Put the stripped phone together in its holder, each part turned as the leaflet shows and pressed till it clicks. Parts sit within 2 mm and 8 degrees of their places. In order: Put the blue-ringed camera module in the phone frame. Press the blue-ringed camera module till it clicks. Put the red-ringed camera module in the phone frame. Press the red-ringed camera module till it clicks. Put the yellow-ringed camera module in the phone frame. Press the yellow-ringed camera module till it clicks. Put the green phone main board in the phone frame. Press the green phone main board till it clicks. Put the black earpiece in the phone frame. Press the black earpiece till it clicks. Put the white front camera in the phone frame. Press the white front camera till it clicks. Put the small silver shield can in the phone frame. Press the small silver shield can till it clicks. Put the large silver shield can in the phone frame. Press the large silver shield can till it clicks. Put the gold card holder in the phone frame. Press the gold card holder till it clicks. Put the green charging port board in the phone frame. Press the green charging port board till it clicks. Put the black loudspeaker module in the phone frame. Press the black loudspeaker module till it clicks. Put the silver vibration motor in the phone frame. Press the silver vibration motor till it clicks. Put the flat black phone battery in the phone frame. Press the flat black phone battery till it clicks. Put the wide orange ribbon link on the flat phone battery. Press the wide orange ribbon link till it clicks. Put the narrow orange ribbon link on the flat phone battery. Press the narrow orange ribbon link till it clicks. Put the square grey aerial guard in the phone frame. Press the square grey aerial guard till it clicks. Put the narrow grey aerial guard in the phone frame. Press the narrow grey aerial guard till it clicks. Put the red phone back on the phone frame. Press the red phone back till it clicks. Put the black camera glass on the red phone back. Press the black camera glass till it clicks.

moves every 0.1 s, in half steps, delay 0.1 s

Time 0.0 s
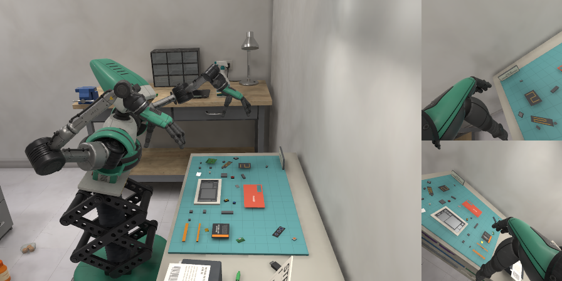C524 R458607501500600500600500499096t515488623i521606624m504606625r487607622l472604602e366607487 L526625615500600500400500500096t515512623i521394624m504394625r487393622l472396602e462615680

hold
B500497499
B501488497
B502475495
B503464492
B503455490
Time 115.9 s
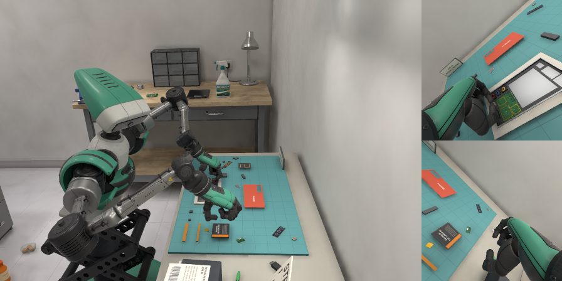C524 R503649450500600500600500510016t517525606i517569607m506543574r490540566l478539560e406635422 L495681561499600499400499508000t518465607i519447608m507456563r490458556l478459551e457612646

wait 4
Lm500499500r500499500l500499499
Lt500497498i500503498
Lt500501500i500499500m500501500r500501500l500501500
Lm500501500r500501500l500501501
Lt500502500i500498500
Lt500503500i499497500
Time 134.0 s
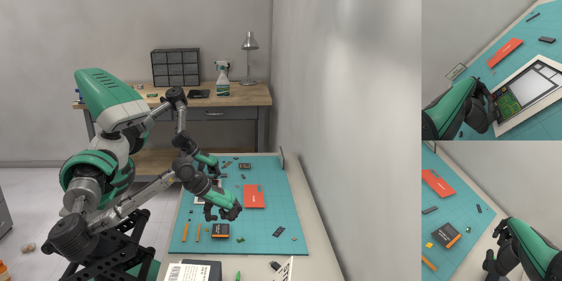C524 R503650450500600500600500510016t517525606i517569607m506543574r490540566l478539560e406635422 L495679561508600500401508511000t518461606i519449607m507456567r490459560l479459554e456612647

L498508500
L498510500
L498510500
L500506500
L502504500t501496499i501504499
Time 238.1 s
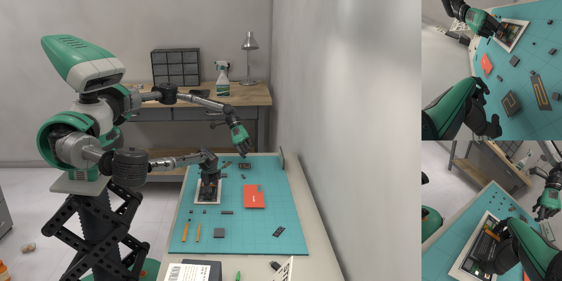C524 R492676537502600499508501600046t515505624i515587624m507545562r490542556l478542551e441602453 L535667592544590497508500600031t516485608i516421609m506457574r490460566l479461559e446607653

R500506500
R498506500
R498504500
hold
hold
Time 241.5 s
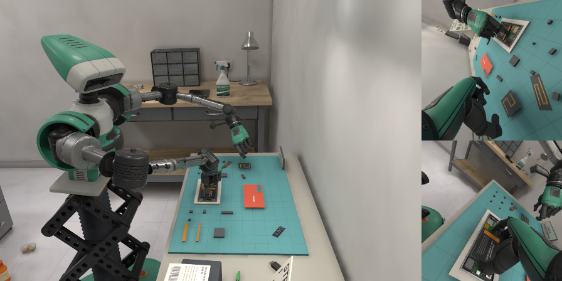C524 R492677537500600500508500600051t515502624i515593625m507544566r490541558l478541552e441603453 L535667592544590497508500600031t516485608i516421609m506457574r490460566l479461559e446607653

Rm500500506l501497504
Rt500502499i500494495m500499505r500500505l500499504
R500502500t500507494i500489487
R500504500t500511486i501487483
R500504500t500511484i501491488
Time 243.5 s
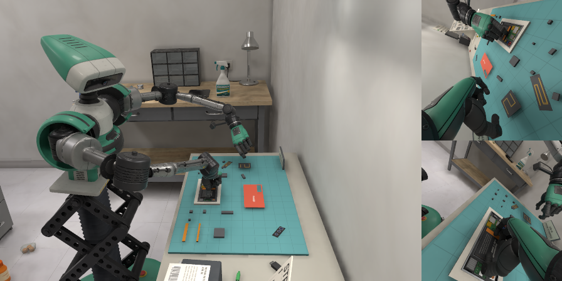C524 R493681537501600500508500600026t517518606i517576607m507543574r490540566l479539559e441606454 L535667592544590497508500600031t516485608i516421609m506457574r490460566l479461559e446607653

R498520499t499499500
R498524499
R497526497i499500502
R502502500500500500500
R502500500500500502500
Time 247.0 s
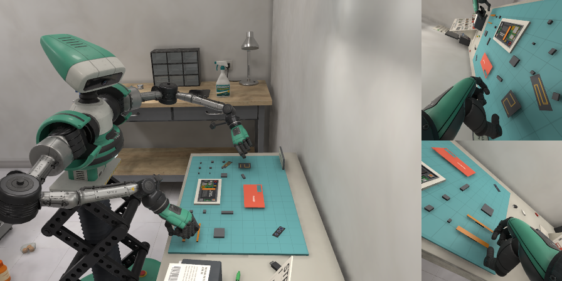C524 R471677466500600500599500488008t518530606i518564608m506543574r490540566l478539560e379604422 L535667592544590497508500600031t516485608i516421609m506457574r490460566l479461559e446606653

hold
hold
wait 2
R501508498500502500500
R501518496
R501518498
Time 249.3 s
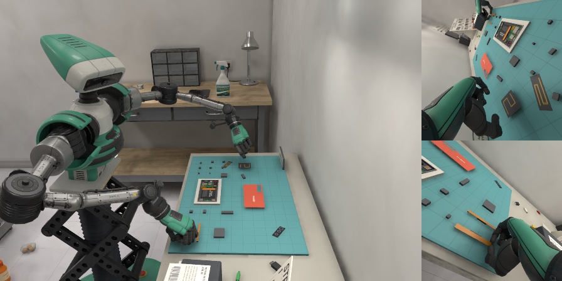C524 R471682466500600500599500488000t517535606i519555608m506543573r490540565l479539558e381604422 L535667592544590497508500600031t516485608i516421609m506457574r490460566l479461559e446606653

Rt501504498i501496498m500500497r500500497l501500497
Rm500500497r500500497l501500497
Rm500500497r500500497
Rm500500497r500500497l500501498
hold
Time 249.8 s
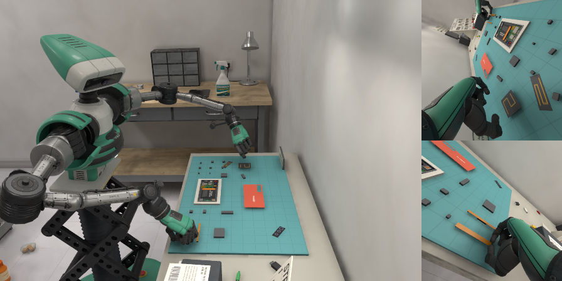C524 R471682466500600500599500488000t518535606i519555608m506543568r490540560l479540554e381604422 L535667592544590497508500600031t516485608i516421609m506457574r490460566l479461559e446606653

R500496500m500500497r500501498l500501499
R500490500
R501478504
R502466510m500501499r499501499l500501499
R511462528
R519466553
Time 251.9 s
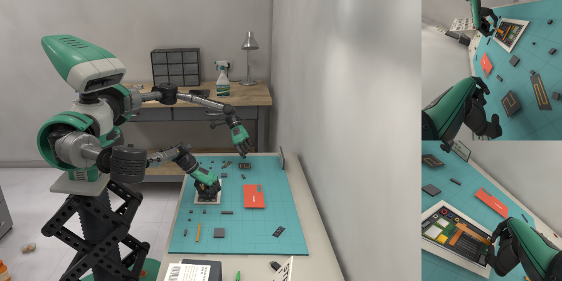C524 R493677525499600499599501487000t518535606i519555608m507544565r490541558l478541552e441600452 L535667592544590497508500600031t516485608i516421609m506457574r490460566l479461559e446607653

R500502500501502498500
R500500500
hold
hold
hold
R500506500500498502500
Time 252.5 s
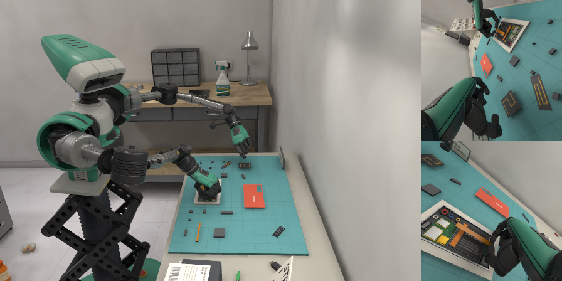C524 R493677525500600500599500486000t518535606i519555608m507544565r490541558l478541552e441600452 L535667592544590497508500600031t516485608i516421609m506457574r490460566l479461559e446607653

R500512498500496502500
hold
hold
hold
R500500500
R502504501
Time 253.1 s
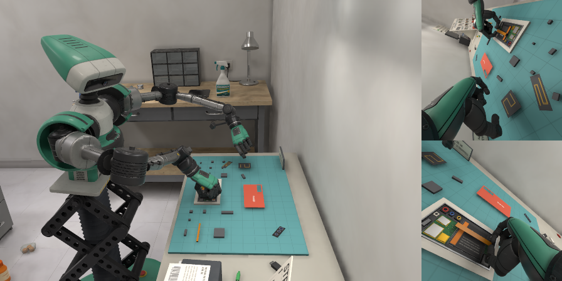C524 R493679525500600500599500488000t518535606i519555608m507544565r490541558l478541552e440601452 L535667592544590497508500600031t516485608i516421609m506457574r490460566l479461559e446607653

R502508501
R500508502
R500506500
R500504500
R500502500502500500500
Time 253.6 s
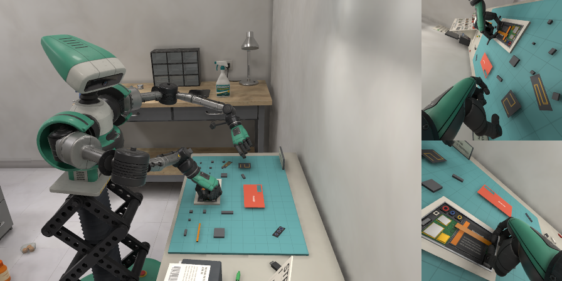C524 R494681525500600500599501488000t518535606i519555608m507544565r490541558l478541552e441602453 L535667592544590497508500600031t516485608i516421609m506457574r490460566l479461559e446607653

hold
hold
R500500500
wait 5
Rt500502500i500497499
R498500500t500501500i500499500
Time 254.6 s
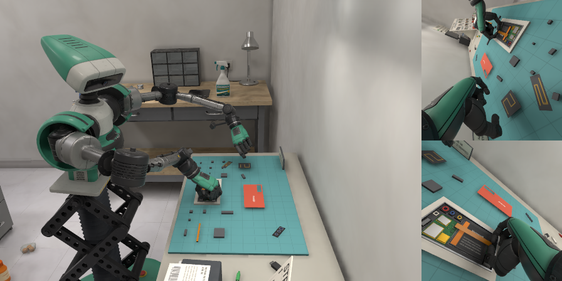C524 R494681525500600501599500488000t518535606i519555608m507544565r490541558l478541552e441602452 L535667592544590497508500600031t516485608i516421609m506457574r490460566l479461559e446607653

Rt500499500i500501500
Rt500498499i500502500
Rt500497500i500503500
Rt500498500i500503500
R500498500t500501500i500503500
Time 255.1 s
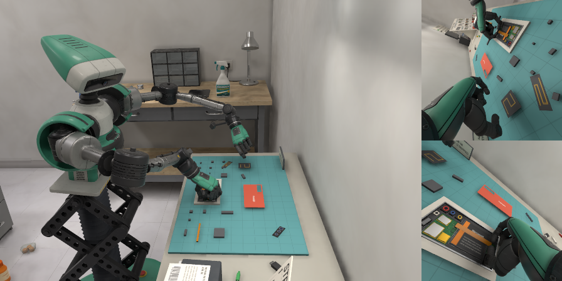C524 R493681525500600501599501488003t518532606i519557607m507544565r490541558l478541552e441602452 L535667592544590497508500600031t516485608i516421609m506457574r490460566l479461559e446607653

R500496500t500501500
R502494500i499502500
R500494500i499502500m500499505r500500503l500500502
Rm500499507r500500504l500500503
Rm500499507r500499503l500499503
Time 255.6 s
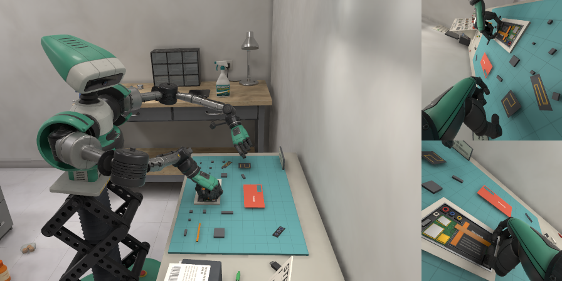C524 R493680525500600501599501488004t518533606i518560607m507544567r490541559l478541553e440602452 L535667592544590497508500600031t516485608i516421609m506457574r490460566l479461559e446607653

Rm500500502r500500502l500500503
R501500506t500504500i500496500m500500503r500499505l501498505
R500500525499500494500t500505500
R498500542498500490500i501495500
R497500548497500488500i501495500
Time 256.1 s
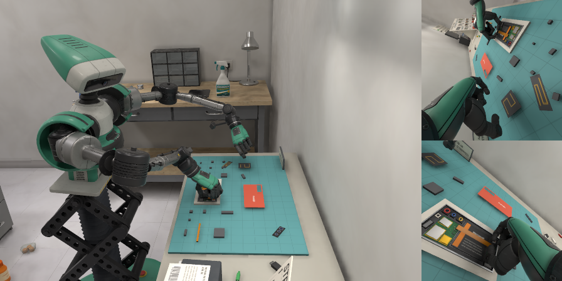C524 R494680528502600500599498488000t518537606i518558608m507543574r490540566l479539560e443603456 L535667592544590497508500600031t516485608i516421609m506457574r490460566l479461559e446607653

R498500544498500490500i501495500
R498500525499500494500t500501500i500495500
Rt500502500i500497500
Rt500503500
Rt500504500
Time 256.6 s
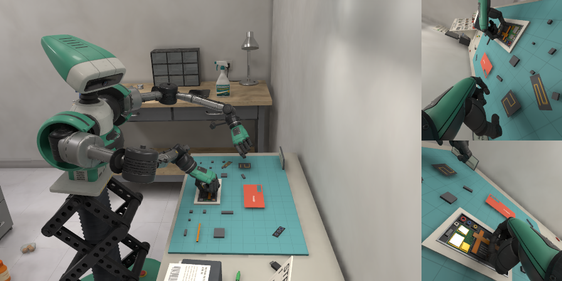C524 R493680536508600499599492487000t518539606i519552608m507543574r490540566l479539560e446605461 L535667592544590497508500600031t516485608i516421609m506457574r490460566l479461559e446607653

Rt500500499
R500504500t500502498i500497498m500501498r500500498l500500498
R500510500m500500497r500500497l500500497
R498512499i501497498m500500497r500500497e501502504
R496514499m500500497r500500497l501501498e503498505
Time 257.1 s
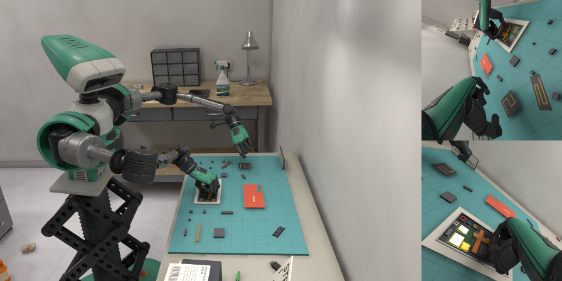C524 R494681535508600499599492487000t517540605i519551607m507543572r490540564l479539558e446605461 L535667592544590497508500600031t516485608i516421609m506457574r490460566l479461559e446607653

R496516499t501504499i501496499r500501498l501501498e503502505
R496520499t501506498i501494498m500500497r500500497l501501498e500510502
R496524499m500500497r500500497l500500498
R496528499m500500497l500500498
R494532499m500500497r500501497l500500498
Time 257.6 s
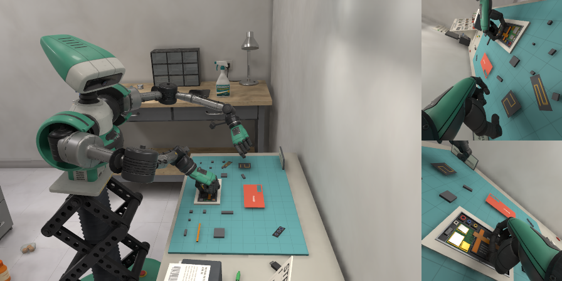C524 R494682535509600499599491487000t518540605i521551606m507544567r490540560l479540554e446605461 L535667592544590497508500600031t516485608i516421609m506457574r490460566l479461559e446607653

R493536497m500500497l500501498
R493540497m500501498r500501498l500501498
R493544497m500501498r500501498
R504502499500500500500l500501499
Rr500501499
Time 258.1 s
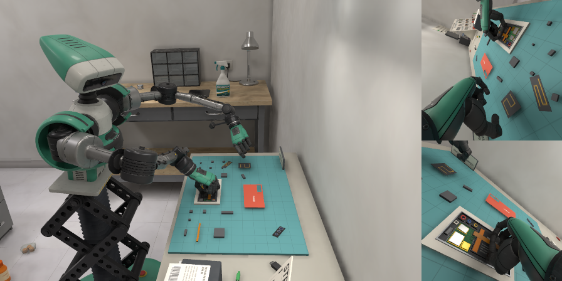C524 R493682535510600500599490487000t518541604i521552605m507545563r490542557l478541552e446605461 L534667592544590497508500600031t516485608i516421609m506457574r490460566l479461559e446607653

Rr499502499
L500498500
hold
hold
R500494500
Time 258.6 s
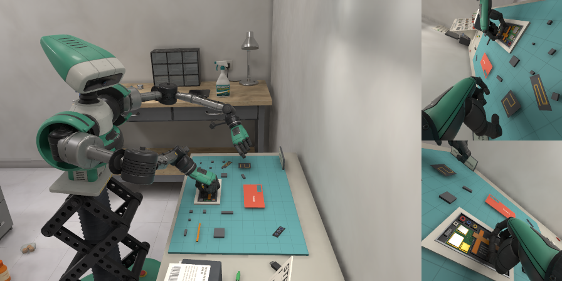C524 R494681535510599500599490487000t517540605i521550607m507545563r489543556l478542551e446606461 L535667592544590497508500600031t516485608i516421609m506457574r490460566l479461559e446607653

R500484500
R502484500
hold
hold
hold
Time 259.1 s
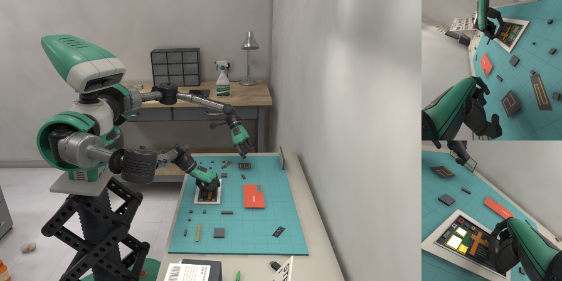C524 R494679535510600500599490487000t517540606i521550607m507545563r489543556l478542551e445604460 L535667592544590497508500600031t516485608i516421609m506457574r490460566l479461559e446607653

R497486488
R494472473500500502500t501502498i500498498m500500502r500499502l500499501e486474475
R489472445t500496500i498506500m500499507r500498506l501499502
R485482421499500504500t500492500i498511500m499500508r500499506l501498507
R484492405t500492501i498511501r500499504
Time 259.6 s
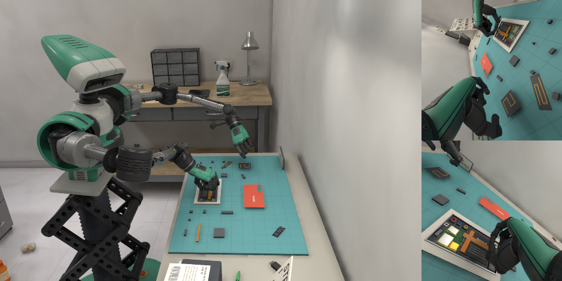C524 R492674527509600500599491487000t518538606i520553607m507544567r490541560l478541553e439600450 L535667592543590496508500600031t516485608i516421609m506457574r490460566l479461559e446607653

R483496401501502504500m500500505r500500502e429490426
R482500399501502506500r500500502l500500502e422490430
R482500399499500506500i499501500m500500502r500500502e417496437
R482502399499500504500m500500501r500500502e412502443
R482500399499502504500e410506451
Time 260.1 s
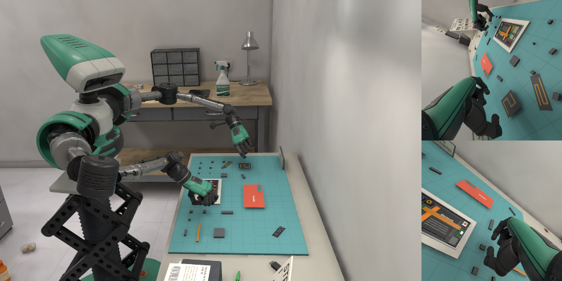C524 R488674499505600500599495486007t518531606i518563608m506544574r490541564l478539559e417599431 L535667592544590497508500600031t516485608i516421609m506457574r490460566l479461559e446607653

R482500399499502504500r500499501e410506460
R483502401501500504500r500499501e410506468
R485504409501500504500
R487506419499502504500r500500501
R489512437
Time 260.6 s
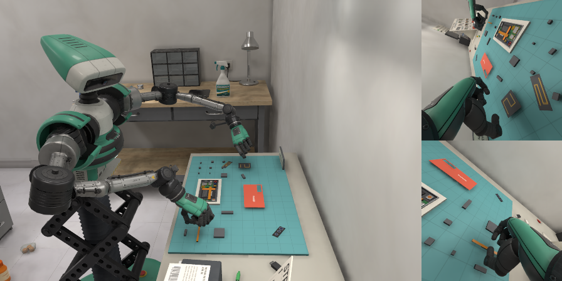C524 R483674473501600500599499486007t518531607i518563608m506544574r490540566l478540559e394601423 L535667592544590497508500600031t516485608i516421609m506457574r490460566l479461559e446607653

R492514457500500502500
R496514476
R498512490
hold
R500502500
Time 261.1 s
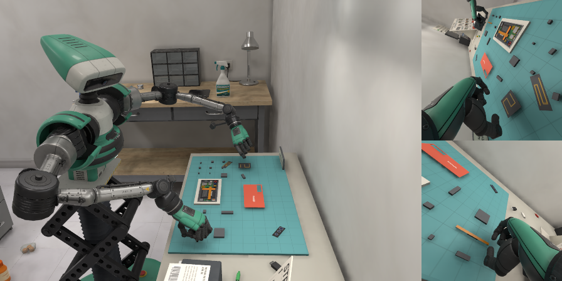C524 R481678465499600500599501485007t518531607i518563608m506544574r490540566l478540559e390602423 L535667592544590497508500600031t516485608i516421609m506457574r490460566l479461559e446607653

hold
hold
hold
R504508501
R508516500
R506516499
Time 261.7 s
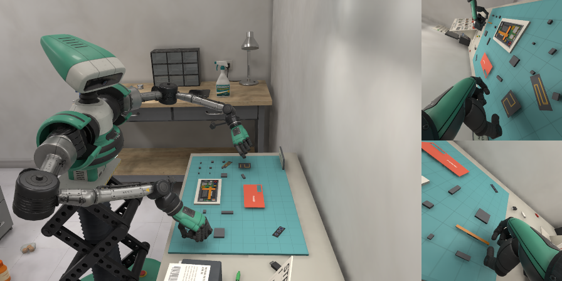C524 R482679465500600500599500485007t518531607i518563608m506544574r490540566l478540559e391602423 L535667592544590497508500600031t516485608i516421609m506457574r490460566l479461559e446607653

R502512500
R500506500
R498504500
hold
R500500500
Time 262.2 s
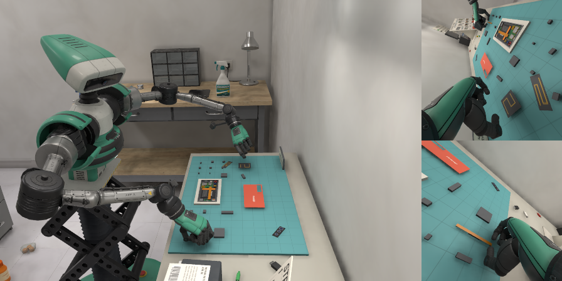C524 R482682465500600500599500485007t518531607i518563608m506544574r490540566l478540559e392603423 L535667592544590497508500600031t516485608i516421609m506457574r490460566l479461559e446607653

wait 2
Rt500503500i500497500
Rt500505500i501495500
Ri501495500
Ri501495500
Ri500495500
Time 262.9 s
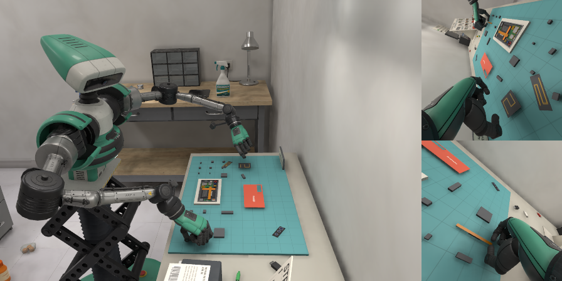C524 R482682465500600500599500485000t518535607i519558608m506544574r490540566l478540559e392603423 L535667592544590497508500600031t516485608i516421609m506457574r490460566l479461559e446607653

Rt500501500i500495500
Rt500502500i501495500
Rt500503500
Rt500499499i500499499
Rt500502498i500497498m500500499r500500499
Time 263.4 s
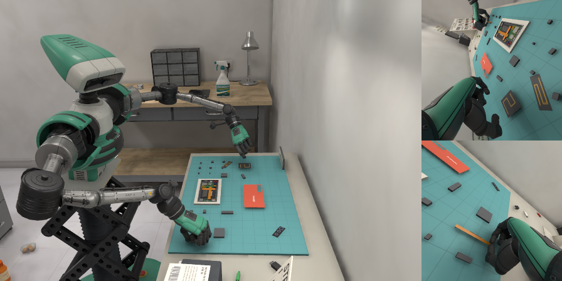C524 R482682465500600500599500485000t518537607i519553609m506544574r490540566l478540559e392603423 L535667592544590497508500600031t516485608i516421609m506457574r490460566l479461559e446607653

Rt500503497i500496497m500500497r500500497l501500497
hold
Rt501505498i501496498m500500497r500500497
Rm500500497r500500497l500500498
Rm500500497l500500498
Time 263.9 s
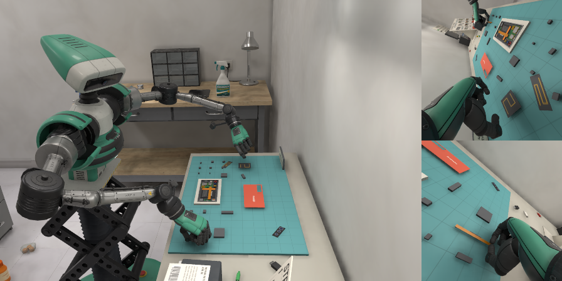C524 R482682465500600500599500485000t518536606i519553608m507544571r490540563l479540556e392603423 L535667592544590497508500600031t516485608i516421609m506457574r490460566l479461559e446607653

R500498500m500500497r500500497l500501498
R500492500
R500482502t500504498m500500497r500501498l500501498
R500470510
R502462524
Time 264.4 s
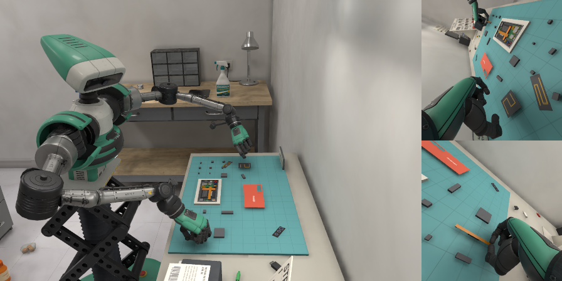C524 R482679465500600500599500485000t518536607i519553608m507544566r490541559l478541553e392602423 L535667592544590497508500600031t516485608i516421609m506457574r490460566l479461559e446607653

R507464554m500501499r500501499
R511472580498500500500
R513484598e586480523
R514494604e596478533
R515496605e596484539
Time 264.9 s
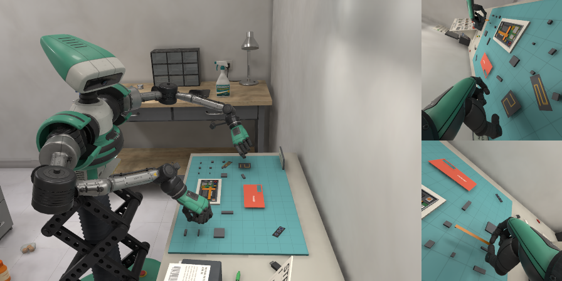C524 R485672484500600499599500485000t518536607i519553608m507545565r490542558l478541552e409598428 L535667592544590497508500600031t516485608i516421609m506457574r490460566l479461559e446607653

R513498606e596492551
R512498604e592492558
R514498604e587494566
R512504596e575502564
R510510584e562508561
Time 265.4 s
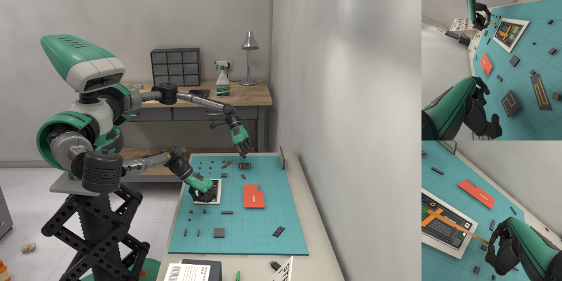C524 R489672513500600499599500485000t518536607i519553608m507545565r490542558l478541552e433597444 L535667592544590497508500600031t516485608i516421609m506457574r490460566l479461559e446607653

R508516562e545508551
R503522540
R503518520
R501514506
hold
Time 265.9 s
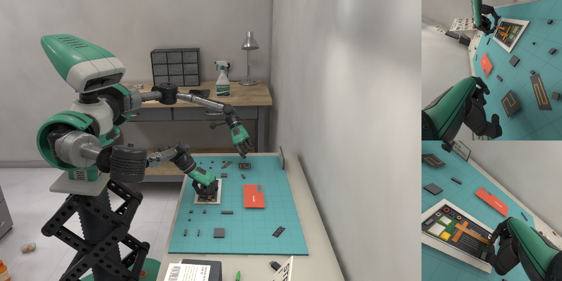C524 R491677525499600499599501485000t518536607i519553608m507545565r490542558l478541552e440600452 L535667592544590497508500600031t516485608i516421609m506457574r490460566l479461559e446607653

R500502500
hold
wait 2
R500500500
R498506500502502500500
R496510501
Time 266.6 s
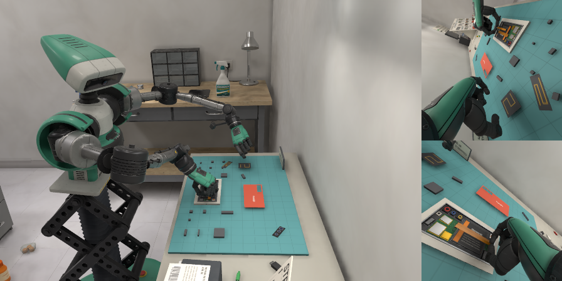C524 R491678525500600500599500485000t518536607i519553608m507545565r490542558l478541552e440600452 L535667592544590497508500600031t516485608i516421609m506457574r490460566l479461559e446607653

R498510500500502500500
R498510500
R500508500
R500506500
hold
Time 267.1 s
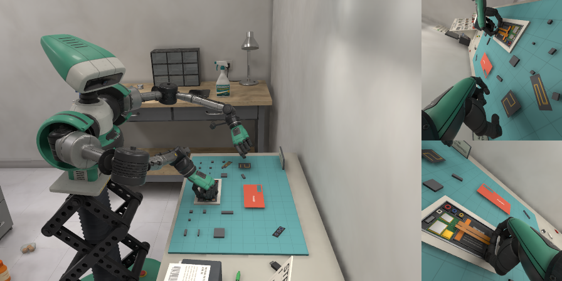C524 R490680525500600500599500484000t518536607i519553608m507545565r490542558l478541552e441602453 L535667592544590497508500600031t516485608i516421609m506457574r490460566l479461559e446607653

hold
hold
R498500500500496500500
R498500500500492500500
hold
hold
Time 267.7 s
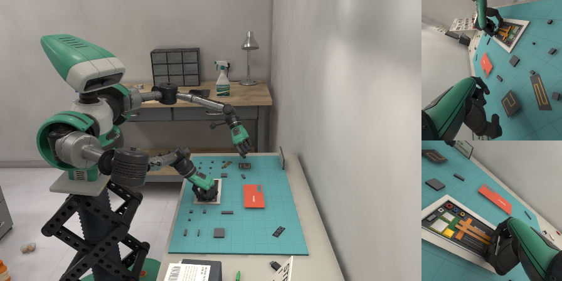C524 R490681525500600500599500487000t518536607i519553608m507545565r490542558l478541552e440602452 L535667592544590497508500600031t516485608i516421609m506457574r490460566l479461559e446607653

hold
Rt500502499i500498499
Rt500501500i500499500
Rt500499500i500501500
Rt500498500i500502500
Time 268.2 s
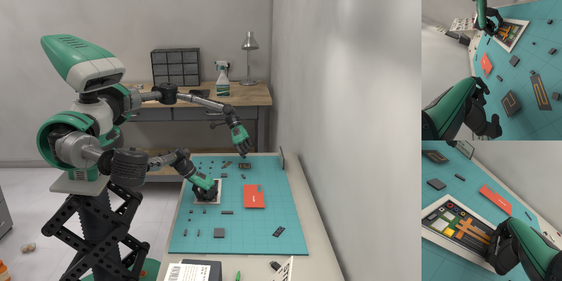C524 R490681525500600500599500487000t518536607i519553609m507545565r490542558l478541552e440602452 L535667592544590497508500600031t516485608i516421609m506457574r490460566l479461559e446607653

Rt500497500i500503500
Rt500495501i499508500m500499504r500499503l500500502
Rt500498500m500499507r500499504l500500503
Ri499504499m500499507r500500504l500499503
Rt500501499m500500505r500500503l500500503
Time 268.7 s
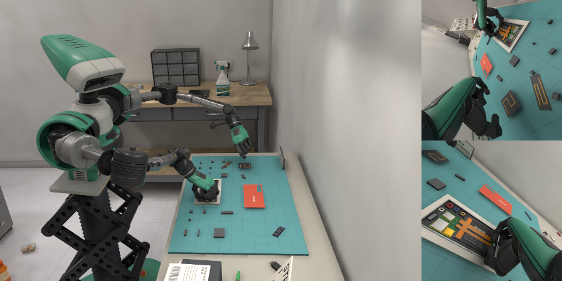C524 R490681525500600500599500487005t517532607i518561608m507544571r490541562l478541555e440602452 L535667592544590497508500600031t516485608i516421609m506457574r490460566l479461559e446607653

Rl500500502
Rr500500502
R500496498m500500501r500500502l500500501
hold
hold
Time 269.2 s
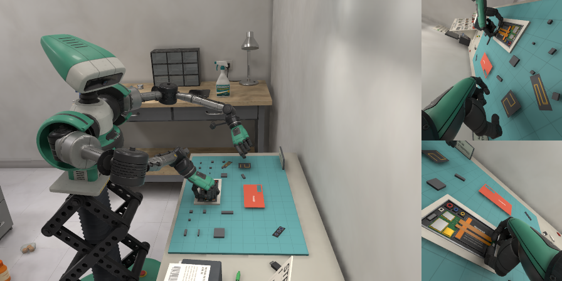C524 R490680525500600500599500487004t517533606i518561608m507544574r490541565l478541558e440602452 L535667592544590497508500600031t516485608i516421609m506457574r490460566l479461559e446607653

Rr500499501l501499501
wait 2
R499498523499500496500t500505500i500495500l500499501
R498498544498500490500e525502535
R498500552499500488500i501495500e529502545
R497502548500500490500i501495500e524508540
